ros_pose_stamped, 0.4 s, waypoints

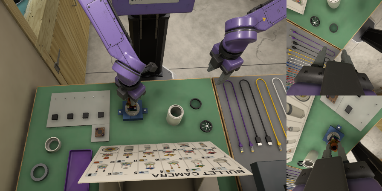R 491 -111 121, -3 -3 -100, -73 -68 4, 23. L 440 200 173, 0 0 -100, -93 -36 0, 50. Base. Camera 833 -86 796, -46 3 -89, 6 100 0
right_pose: {position: {x: 0.4912, y: -0.1106, z: 0.1206}, orientation: {x: 0.918, y: -0.397, z: -0.008, w: 0.017}}
right_gripper: {position: 0.0233}
left_pose: {position: {x: 0.4401, y: 0.1999, z: 0.1732}, orientation: {x: -0.824, y: 0.566, z: -0.002, w: 0.001}}
left_gripper: {position: 0.0504}
base: {forward: 0.0000, left: 0.0000, turn_left: 0.000}

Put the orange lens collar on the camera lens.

right_pose: {position: {x: 0.4912, y: -0.1098, z: 0.1135}, orientation: {x: 0.918, y: -0.397, z: -0.004, w: 0.002}}
right_gripper: {position: 0.0204}
left_pose: {position: {x: 0.4404, y: 0.2001, z: 0.1731}, orientation: {x: -0.824, y: 0.566, z: -0.002, w: 0.001}}
base: {forward: -0.0001, left: 0.0000, turn_left: 0.000}
